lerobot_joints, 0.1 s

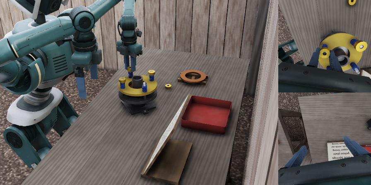R joints 152 55 -122 101 -54 105 -148, 376 -298 350, -1 -1 -100, -16 99 -1, 110. L joints 132 52 -123 133 -70 75 138, 320 192 160, 0 0 -100, 92 -40 0, 27. Torso joints 383. Base. Camera 861 -1167 898, -30 81 -51, 94 33 -3
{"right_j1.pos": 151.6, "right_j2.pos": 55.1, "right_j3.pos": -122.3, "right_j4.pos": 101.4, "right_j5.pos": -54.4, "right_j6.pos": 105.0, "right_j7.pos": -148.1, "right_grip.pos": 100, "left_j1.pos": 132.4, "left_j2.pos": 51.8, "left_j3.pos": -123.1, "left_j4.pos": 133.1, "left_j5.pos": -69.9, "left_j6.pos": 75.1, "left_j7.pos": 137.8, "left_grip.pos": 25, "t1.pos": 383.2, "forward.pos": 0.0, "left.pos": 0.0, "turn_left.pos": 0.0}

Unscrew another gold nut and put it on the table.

{"right_j1.pos": 151.7, "right_j2.pos": 55.0, "right_j3.pos": -122.3, "right_j4.pos": 101.2, "right_j5.pos": -54.4, "right_j6.pos": 105.1, "right_j7.pos": -148.1, "right_grip.pos": 100, "left_j1.pos": 134.6, "left_j2.pos": 51.0, "left_j3.pos": -125.3, "left_j4.pos": 133.1, "left_j5.pos": -68.9, "left_j6.pos": 73.8, "left_j7.pos": 154.1, "left_grip.pos": 19, "t1.pos": 381.8, "forward.pos": 0.0, "left.pos": 0.0, "turn_left.pos": 0.0}
